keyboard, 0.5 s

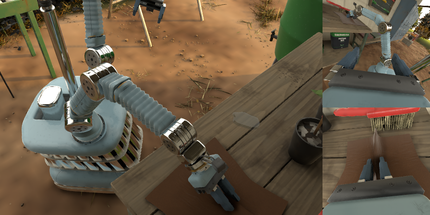R 180 700 314, 62 61 -50, -63 -1 -78, 22. L -58 567 1044, -19 18 -97, -96 -25 14, 94. Camera 1522, 0 73 68, 100 0 0

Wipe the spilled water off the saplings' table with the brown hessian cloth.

R> a2 w1 x15
